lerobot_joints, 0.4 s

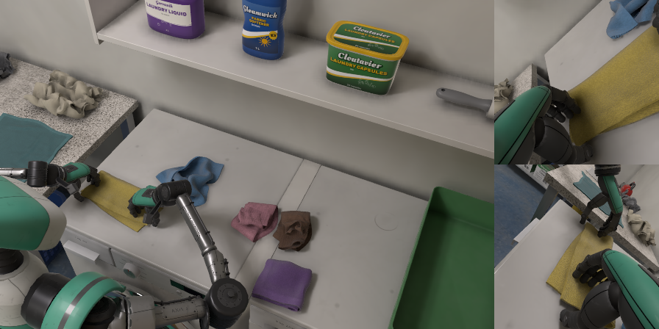R joints 78 49 -63 109 99 -65 -34, 474 -50 868, 1 10 -100, 6 99 10, 51, tips 15 14 125, 21 80 125, 4 80 125, -12 80 121, -27 82 109. L joints 93 69 -83 136 46 -72 68, 486 170 868, 10 -1 -99, -99 7 -10, 51, tips 15 -15 125, 21 -80 126, 4 -80 125, -12 -80 121, -27 -82 109. Torso joints 162. Base. Camera -224 -719 2066, 62 30 -72, 44 -90 0
{"right_j1.pos": 77.8, "right_j2.pos": 48.6, "right_j3.pos": -62.9, "right_j4.pos": 109.4, "right_j5.pos": 98.8, "right_j6.pos": -65.4, "right_j7.pos": -33.7, "right_grip.pos": 53, "right_thumb_x.pos": 15.1, "right_thumb_y.pos": 13.9, "right_thumb_z.pos": 124.5, "right_index_x.pos": 20.8, "right_index_y.pos": 79.9, "right_index_z.pos": 125.2, "right_middle_x.pos": 4.0, "right_middle_y.pos": 79.9, "right_middle_z.pos": 125.1, "right_ring_x.pos": -12.4, "right_ring_y.pos": 80.3, "right_ring_z.pos": 121.3, "right_little_x.pos": -27.5, "right_little_y.pos": 82.2, "right_little_z.pos": 109.4, "left_j1.pos": 92.8, "left_j2.pos": 69.2, "left_j3.pos": -82.7, "left_j4.pos": 136.0, "left_j5.pos": 46.4, "left_j6.pos": -72.1, "left_j7.pos": 68.4, "left_grip.pos": 53, "left_thumb_x.pos": 14.7, "left_thumb_y.pos": -14.6, "left_thumb_z.pos": 124.9, "left_index_x.pos": 20.9, "left_index_y.pos": -80.2, "left_index_z.pos": 125.6, "left_middle_x.pos": 4.1, "left_middle_y.pos": -80.4, "left_middle_z.pos": 125.0, "left_ring_x.pos": -12.4, "left_ring_y.pos": -80.4, "left_ring_z.pos": 121.5, "left_little_x.pos": -27.2, "left_little_y.pos": -82.3, "left_little_z.pos": 109.1, "t1.pos": 161.5, "forward.pos": 0.0, "left.pos": 0.0, "turn_left.pos": 0.0}

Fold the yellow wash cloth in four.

{"right_j1.pos": 77.7, "right_j2.pos": 48.4, "right_j3.pos": -63.0, "right_j4.pos": 109.3, "right_j5.pos": 98.8, "right_j6.pos": -65.3, "right_j7.pos": -33.7, "right_grip.pos": 44, "right_thumb_x.pos": 15.5, "right_thumb_y.pos": 18.1, "right_thumb_z.pos": 123.7, "right_index_x.pos": 20.7, "right_index_y.pos": 75.0, "right_index_z.pos": 125.2, "right_middle_x.pos": 4.0, "right_middle_y.pos": 75.0, "right_middle_z.pos": 125.0, "right_ring_x.pos": -12.4, "right_ring_y.pos": 75.3, "right_ring_z.pos": 121.3, "right_little_x.pos": -27.5, "right_little_y.pos": 78.2, "right_little_z.pos": 109.4, "left_j1.pos": 92.7, "left_j2.pos": 69.1, "left_j3.pos": -82.8, "left_j4.pos": 135.7, "left_j5.pos": 46.2, "left_j6.pos": -72.0, "left_j7.pos": 68.3, "left_grip.pos": 43, "left_thumb_x.pos": 15.3, "left_thumb_y.pos": -19.3, "left_thumb_z.pos": 124.9, "left_index_x.pos": 20.9, "left_index_y.pos": -74.9, "left_index_z.pos": 125.6, "left_middle_x.pos": 4.1, "left_middle_y.pos": -73.8, "left_middle_z.pos": 125.7, "left_ring_x.pos": -12.4, "left_ring_y.pos": -75.4, "left_ring_z.pos": 121.4, "left_little_x.pos": -27.2, "left_little_y.pos": -77.3, "left_little_z.pos": 109.1, "t1.pos": 161.3, "forward.pos": 0.0, "left.pos": -0.2, "turn_left.pos": 0.0}
